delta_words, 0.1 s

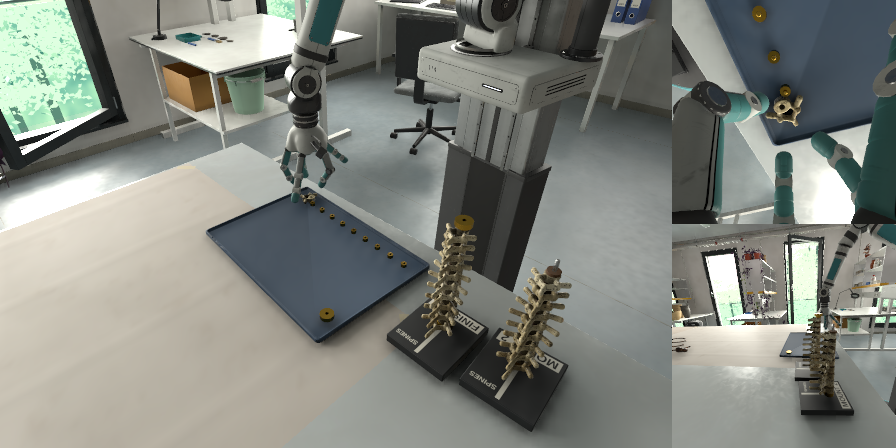R -79 551 961, 0 100 0, -85 0 52, 54, tips 0 -35 147, 112 -36 130, 21 28 146, -21 28 147, -112 -37 130. Base. Camera 626, -1 59 81, 100 2 0

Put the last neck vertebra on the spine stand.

R left 5 down 4 away 7 tipaway 0t500500500i502500499m500499500r500500500l500500500 B500500500
